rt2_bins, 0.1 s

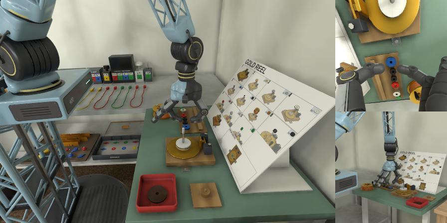R 579 -49 46, 0 0 -100, -95 32 0, 29, tips 0 -27 158, 30 125 157, 0 25 160, -30 125 157. Camera 444 -643 420, 9 88 -47, 99 -12 -4

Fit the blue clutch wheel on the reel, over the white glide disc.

0 128 128 125 128 128 128 206 128 128 128 128 128 128 128 128 128 128 128 128
